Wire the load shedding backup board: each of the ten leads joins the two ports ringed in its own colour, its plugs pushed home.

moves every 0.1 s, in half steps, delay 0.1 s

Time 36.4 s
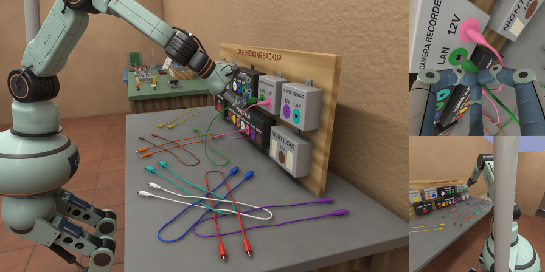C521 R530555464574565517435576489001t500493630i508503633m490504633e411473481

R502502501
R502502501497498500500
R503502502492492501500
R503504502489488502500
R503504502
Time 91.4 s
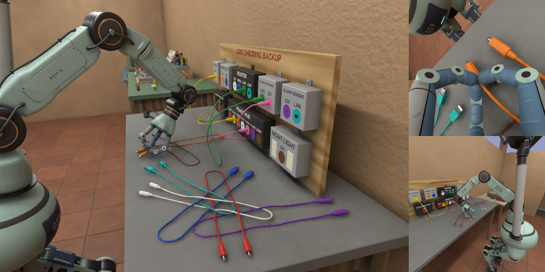C521 R444603482445574462561567543004t500492631i510505632m490504631e428499462

hold
hold
Rt500501500
R500496500t500502500i494498497m505498497
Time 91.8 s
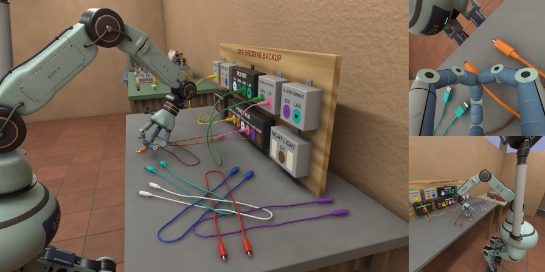C521 R444600482445574462561567543003t500492630i510504632m490505632e427497462

R502478501501496496500t500504498i491496494m508496495
R503460502503492492500t500505497i490496493m510495493
R508456506504480491500i490495493
R516462509503466490500
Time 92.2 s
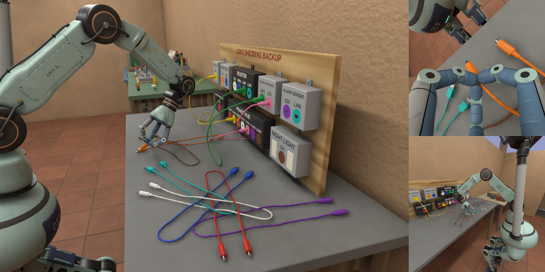C521 R445595483449576461561564546002t500493630i509504632m490504632e425494460

R522470514500458490500t500504498
R527478518499454492500
R530482520497450490500
R531484518496448489500
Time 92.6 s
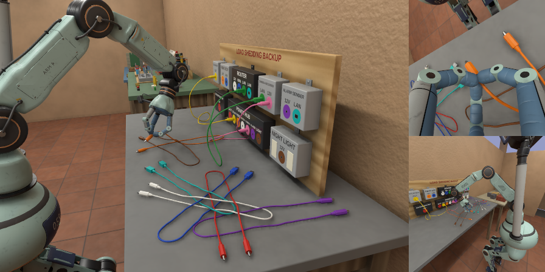C521 R450588485468580449549560563002t500494630i509504633m490504632e420491463

R533486519496450489500
R534490521496450489500
R534494521496450489500
R536494519496450489500
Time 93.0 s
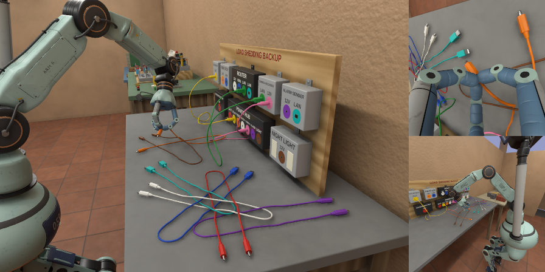C521 R458585489496580440527559576002t500494630i509504633m490504632e415490467

R538496519494448491500
R538498519493448492500
R538502519493450492500
R538502516493450492500
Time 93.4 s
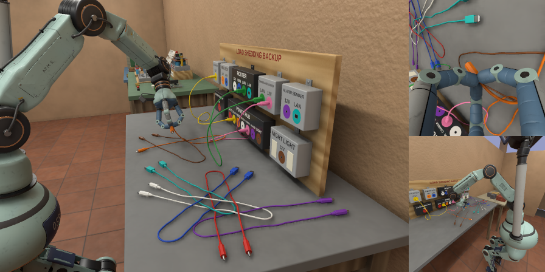C521 R467584493524576440500562579002t500494630i509504633m490504632e412489468

R539502514493450492500
R539502514494450495500
R542504514494448495500
R544502515492448494500
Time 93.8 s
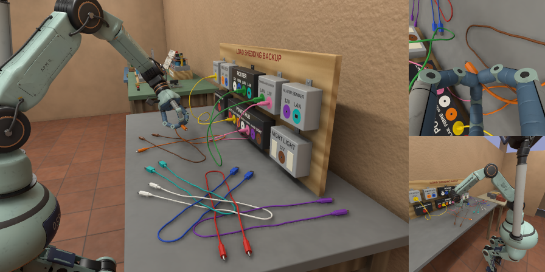C521 R477585497549572450474566570002t500494630i509504633m491504632e410487468

R542502517492450494500
R544502518492450494500
R546502519491448496500
R547500520489450494500
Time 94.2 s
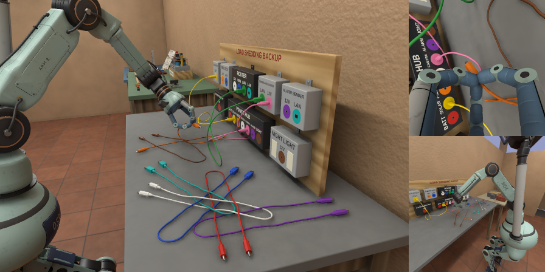C521 R487585501567567469452571551002t500494630i509504633m491504632e411485465

R548500523490450493500
R546500525490450493500
R545502523489450494500
R544504521488450496500
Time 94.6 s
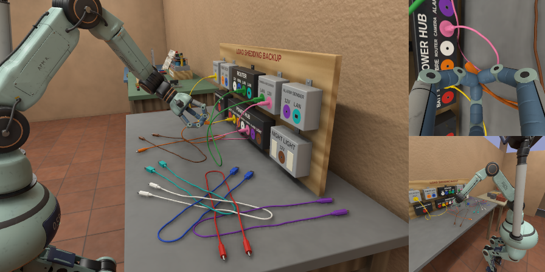C521 R498585507578563491441577524002t500494630i509504633m491504632e413484461

R541506518488454496500
R541510515488458496500
R546514515490466497500
R549518514492476497500
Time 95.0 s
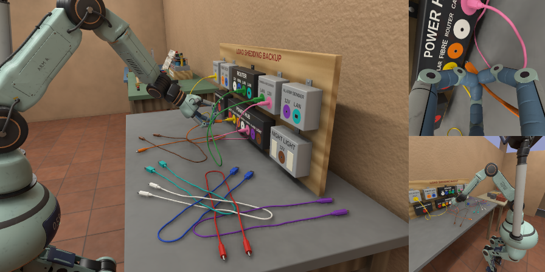C521 R507587512578561513439579495002t500494630i509504633m491504632e417485458

R546516512495488496500
R537514510500498497500
R521506506
R506500502501500498500
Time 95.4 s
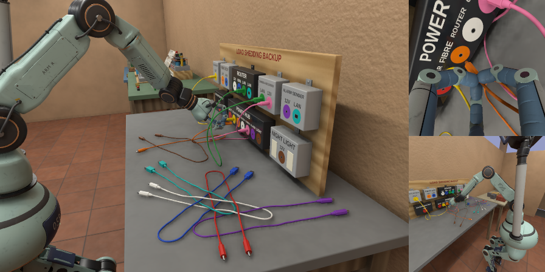C521 R516590515578560519442580485002t500494630i509504633m491504632e423491459

R500500500
R500500500501500498500
hold
hold
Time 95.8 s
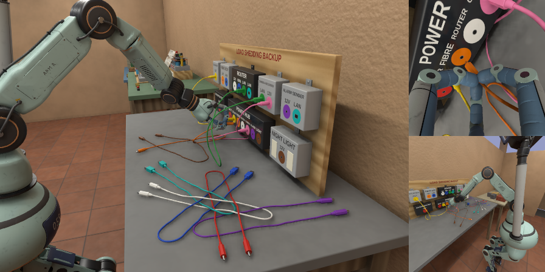C521 R517590515578559519442581486002t500494630i509504633m491504632e423492460

hold
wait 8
R508500503499498502500
R518500506499496502500
R518500506
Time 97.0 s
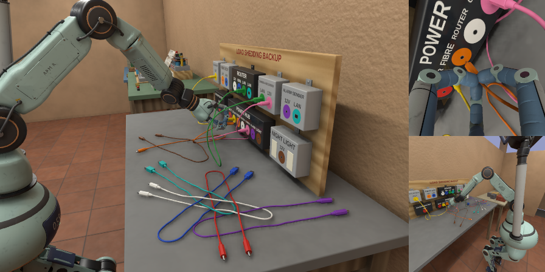C521 R518590515578560520442580485002t500494630i510504633m491504632e423492460

R515500504
R510500503
R512498504
R515500504
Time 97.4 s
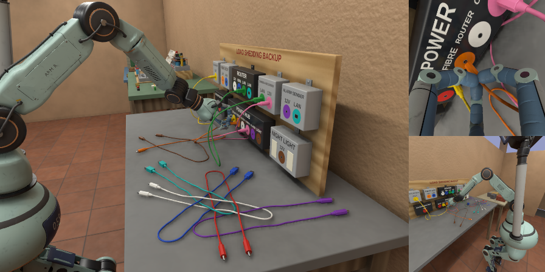C521 R521591516577560520442580485001t500494629i510504633m491505632e425493460

R515500504
R518500503
R519500504500500500500
R521500506
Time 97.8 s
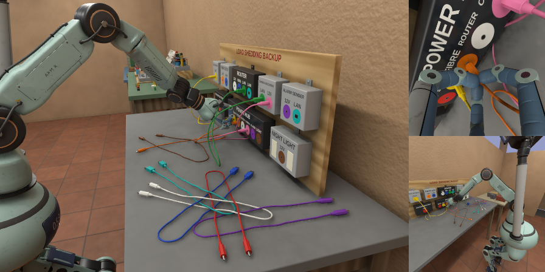C521 R522590517577560520442580484002t500495629i510506633m490506632e425494460

R524500505
hold
hold
hold
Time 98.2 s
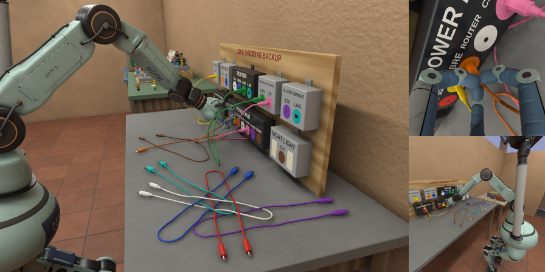C521 R524590517577560520442580484002t500496628i510506632m490507632e426495460

R507502500t500500501i491494494m509494494
R501502498t500493502i498498497m502498497
R498500499t500486505i506503500m494503500
R497498498t500484505i509505501m491505501
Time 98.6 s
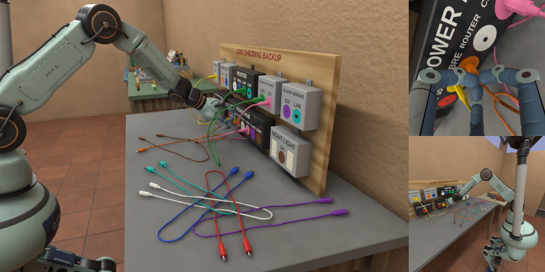C521 R524591517577560520442580484004t500492629i510505631m490505632e426495460

R491496496t500487503i509506502m491506502
R488490496t500495500i505503501m495503501
R485480496
R484470495
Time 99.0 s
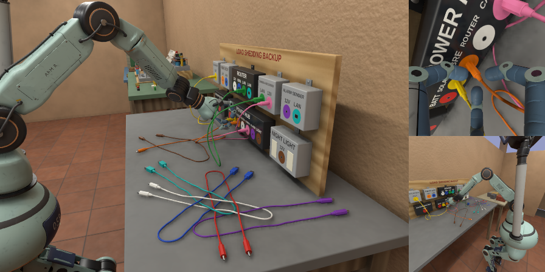C521 R522589516577560520442580484027t500478633i518511633m481511633e425493460

R481460496501500498500
R479452494504502498500
R474450495508514499500
R467454498514528498500
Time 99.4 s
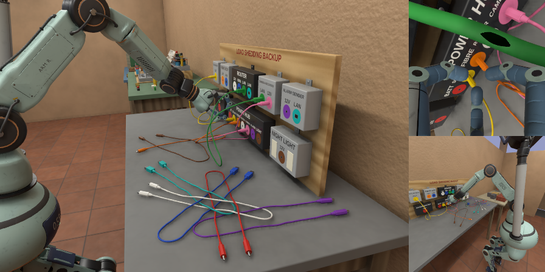C521 R517579515579559520443581488027t500479632i519511633m481511633e420487457

R462470497516540499500
R459484495516548502500
R452494491514552505500
R446500489512554507500
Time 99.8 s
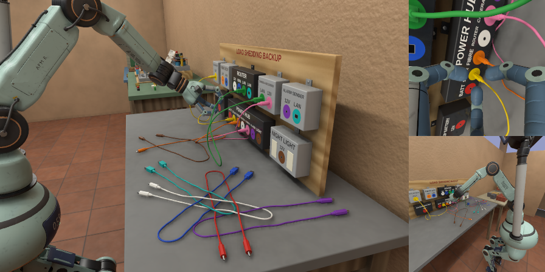C521 R509573514582557502443581515027t500479632i519511633m481511633e414483458

R440502490512554507500
R439502492512552507500
R438500493512554507500
R438500493511554508500
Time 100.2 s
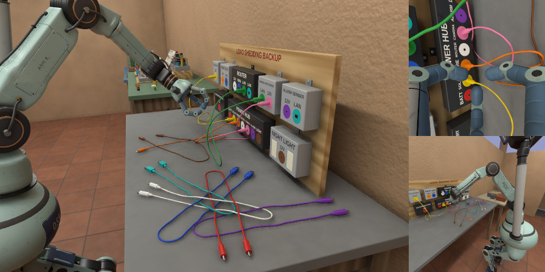C521 R493573510573563473453574548027t500479632i519511633m481511633e410485465

R438500493513554510500
R439500495511554508500
R441504496511554508500
R445508494510554510500
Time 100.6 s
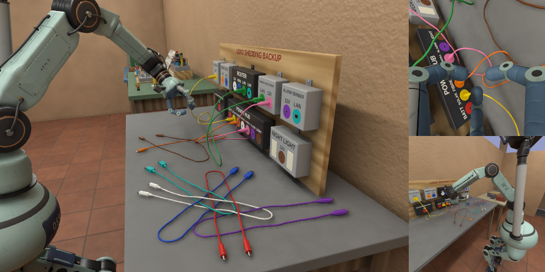C521 R481573509557569456470568567027t500479632i519511633m481511633e408487469

R449510492508554509500
R453514490508554509500
R456518489507556510500
R458522489506554512500
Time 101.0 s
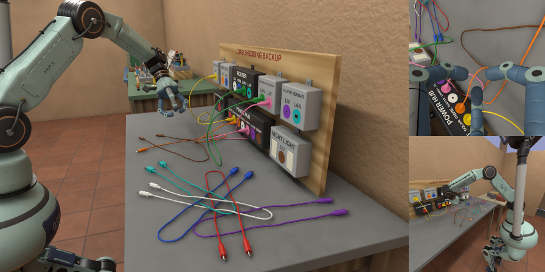C521 R469576506531576443496561579027t500479632i519511633m481511633e410491473

R461526489504554511500
R465526487504554511500
R467528488506552512500
R468528486508554513500
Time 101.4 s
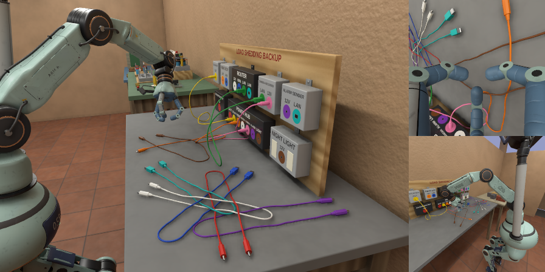C521 R459582504501579439523559577027t500479632i519511633m481511633e414496475

R470528487506554512500
R471530489506552512500
R472530491504550511500
R474528491502544511500
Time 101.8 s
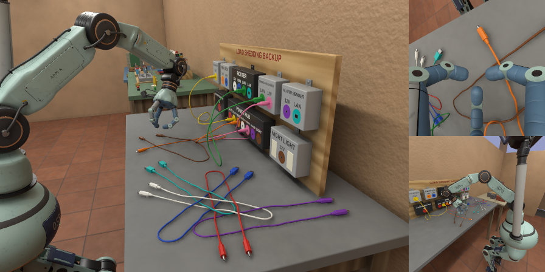C521 R451588502471581449547559566027t500479632i519511633m481511633e420499473

R474530488500538513500
R475532486499530512500
R476532485494518511500
R479530484493508510500
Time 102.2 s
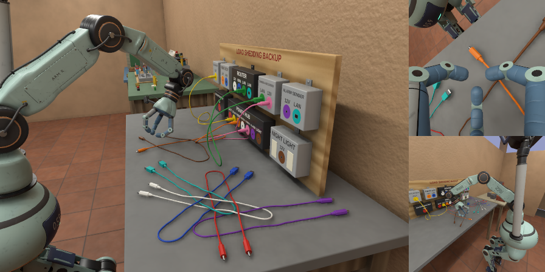C521 R444595499451576458558565550027t500479632i519511633m481511633e425502470

R487518490
R495506496
R498500499500500500500
R500500500
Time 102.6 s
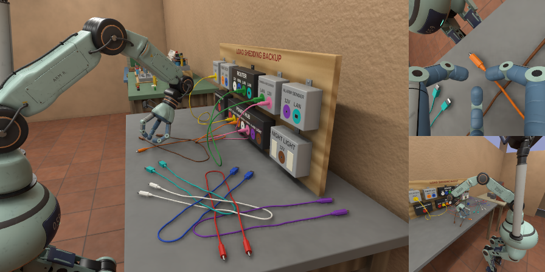C521 R443598497449574457557567548027t500479632i519511633m481511633e425503470

R500502500
R490510493498504499500
R481520486498506499500
R479526484500504500500
R484528488
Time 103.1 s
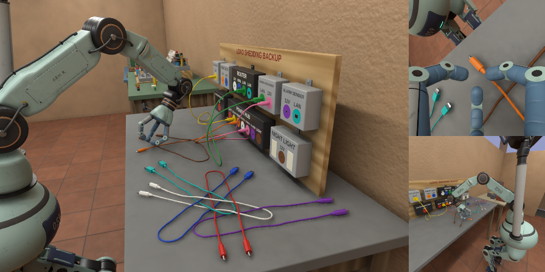C521 R440600496448574458558567546027t500479632i519511633m481511633e425502470

R489524492
R494516495
R497508498
hold
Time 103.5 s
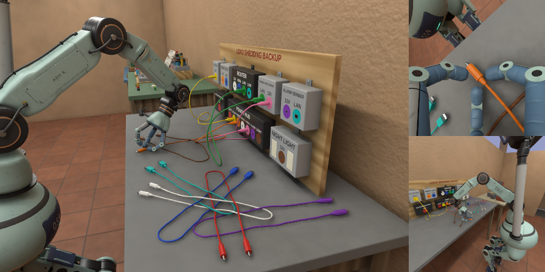C521 R438605494448574458558567546027t500479632i519511633m481511633e425503470

hold
R500502500t500506500i496498500m504498500
R500504500
R500506500i495498500m505498500
Rt500504500i495498500m505498500
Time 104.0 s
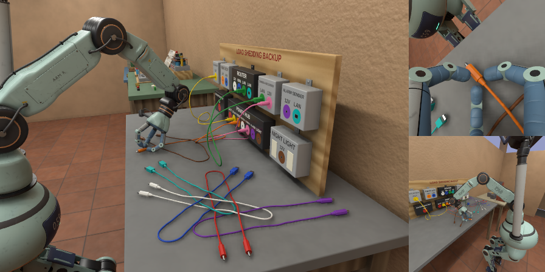C521 R438605494448574458558567546020t500483633i516509633m484509633e425503470

Rt500503500i495498500m505498500
R498504499t500504500i495498500m505498500
Rt500504500i495498500m505498500
Rt500504500i495498500m505498500
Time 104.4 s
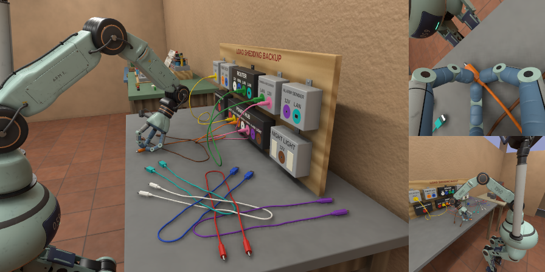C521 R438606494448574458558567546009t500487633i511505633m488506633e426503470

Rt500502500i500501500m501501500
Rt500501499i496499497m504499497
Rt500502498i494498495m506498495
R500500500
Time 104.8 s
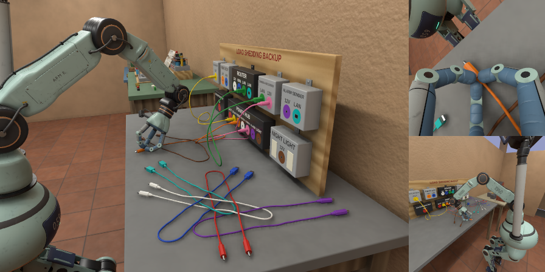C521 R438606494448574458558567546006t500490632i510505633m490505634e426503470

R500494500
R500486500t500501500
R500472500
R500464500
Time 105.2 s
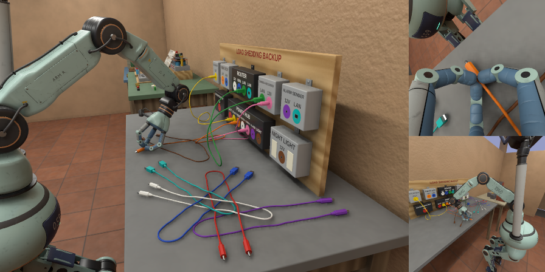C521 R438605494448574458558567546005t500491631i510505633m490505633e425502470

R500476500
hold
Rt500502499
Ri494498497m506498497
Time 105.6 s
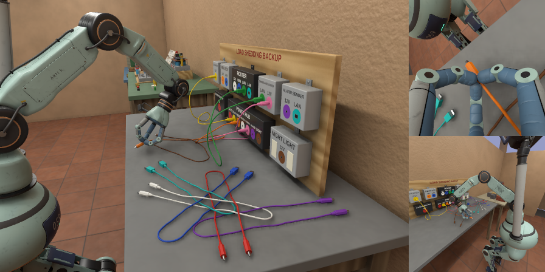C521 R438600494448574458558567546004t500492631i510504632m490504633e424500469

R500496500t500502499i493498496m507498496
R502478501502498497500t500504498i490496494m510496494
R505458504505492494500t500505497i489495492m511495492
R512454511506480492500
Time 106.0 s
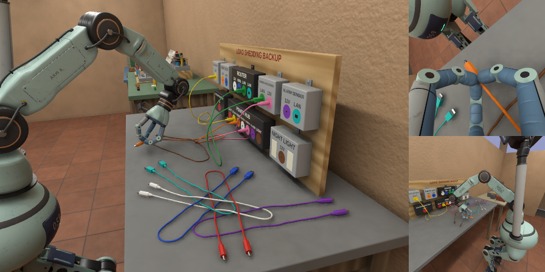C521 R438598494449575458559566547003t500493631i509504633m490504633e423498468

R520460523506468492500m512495492
R529468531504458491500
R531472535502452491500
R533474537502450491500i488495492
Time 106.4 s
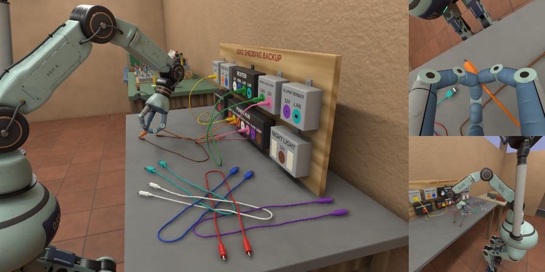C521 R444588499466580451548560564002t500494630i509504633m491504633e418495471

R533476537500450490500
R533476539501450488500
R532476541501450488500
R531476538501450488500
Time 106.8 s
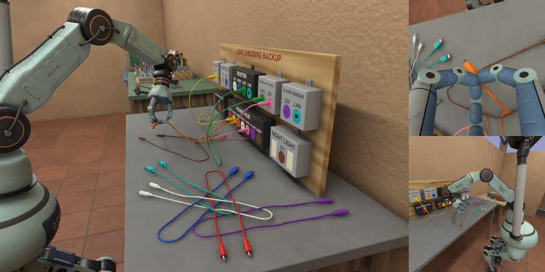C521 R451584506489582444528557577002t500493630i509504633m491504633e414496474

R534476538501450488500
R534476538498450489500
R533478537498450489500
R533476537500450490500
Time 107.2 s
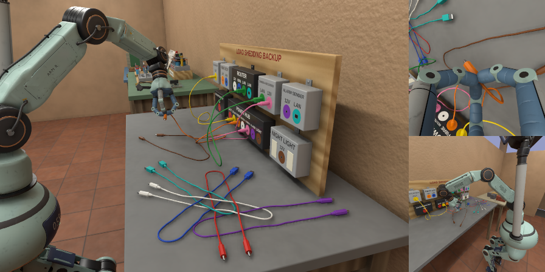C521 R459578515517582445501556583002t500493630i509504633m491504633e410495477

R534474535500450490500
R534474535500450490500
R536472539498450489500
R536472539497450490500
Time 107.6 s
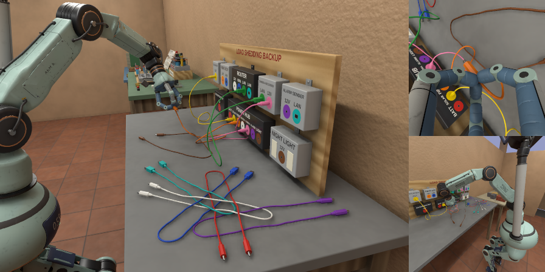C521 R468572524545579458471557577002t500493630i509504633m491504633e405491476

R537472537497450490500
R539470539497450490500
R539472541496450489500
R538472543496452489500
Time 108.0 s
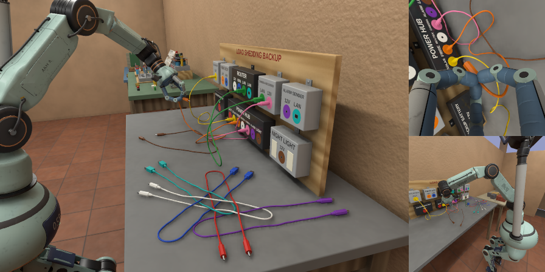C521 R476566532561575474451561562002t500493630i509504633m491504633e404488474

R538474543497452490500
R539476541497450490500
R538476543496450489500
R538476546497450488500
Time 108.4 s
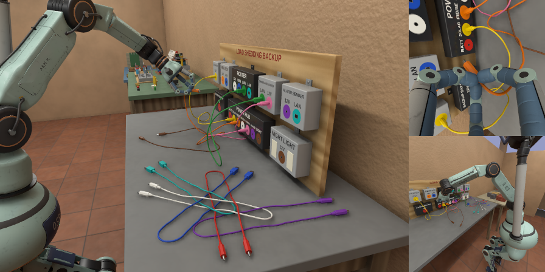C521 R486560544573569500435568535002t500493630i509504633m491504633e405485470

R537480545497452488500
R536482542497454488500
R536484539497458488500
R539492534498468486500
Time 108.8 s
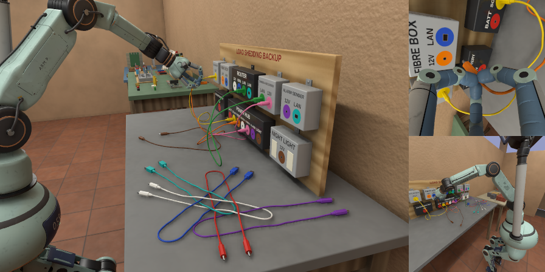C521 R493555553574563522434574511001t500494630i509504633m491504633e407485468

R545498531500476487500
R543506522
R538510513502498497500
R521508506
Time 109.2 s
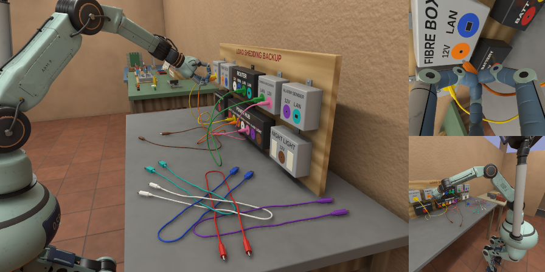C521 R502555560574558534439579498001t500493630i509504633m491504633e411489469

R507502500
hold
R500500500
R500500500502502501500
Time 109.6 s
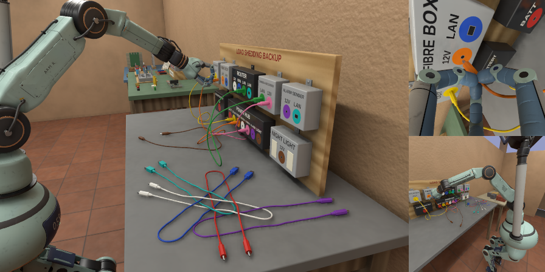C521 R505556561575557534439579499001t500493630i509504633m491504633e412491471

R503500502499502512500
R505500506496502522500
R502500507497502518500
hold
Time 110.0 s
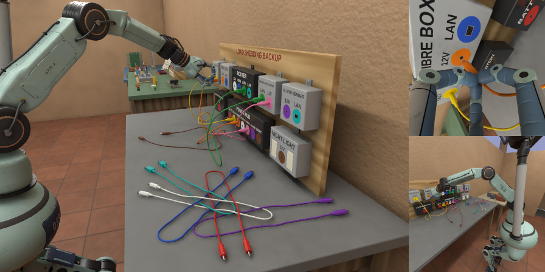C521 R506556561570564533433574500001t500494630i509504633m491504633e414493472

R499498502499500502500
hold
hold
hold
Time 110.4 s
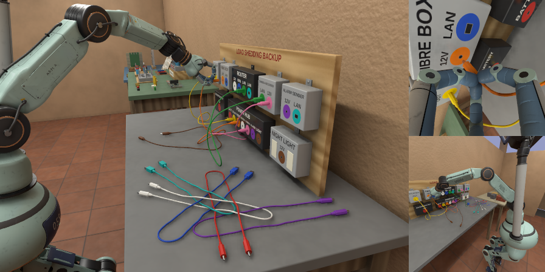C521 R505556562568566532430572499001t500494630i509504633m491504633e414494472

R506502499
R510502500497498500500
R513502502
R512500504500500500500
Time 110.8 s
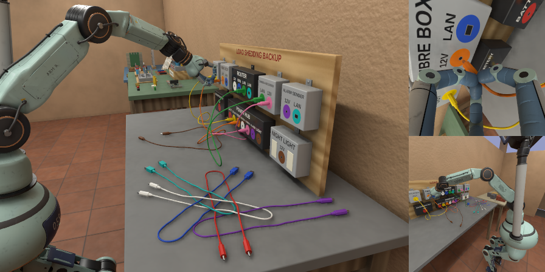C521 R507556562568567532430572497001t500494630i509504633m491504633e415495473

R512500504
R510498503
R513500502
R516500502
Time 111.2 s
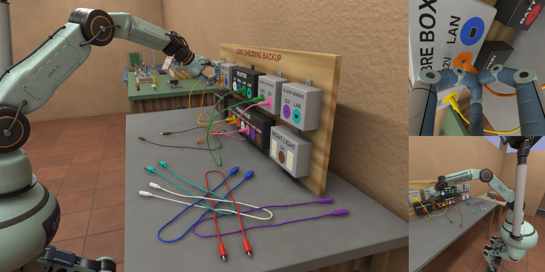C521 R509556563567567532430572498001t500494629i509504633m491504633e416497474

R518500503
R519502504
R522502504
R522502504
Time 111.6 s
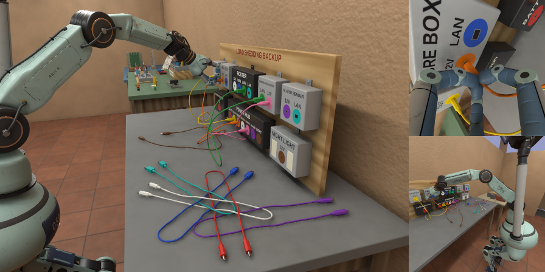C521 R510556563567567532430572498001t500495629i509505633m491505633e417499475

R516502505
hold
hold
R507504500
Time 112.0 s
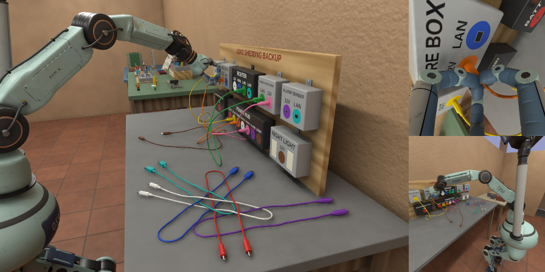C521 R511556563567567531430571498002t500495629i510506633m491506633e417499475

R501504498t500498501i493495495m507495495
R497504498t500490503i502501498m498501498
R496502499t500485503i508505499m491505499
R492496497t500485503i510507500m490507500
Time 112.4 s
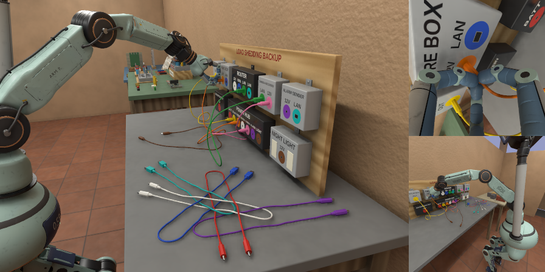C521 R511556563568567532430572498003t500492630i509504632m490504633e417498474

R488490496
R485480496t500497501i504502501m497502501
R484470495
R483462492501500498500t500501500
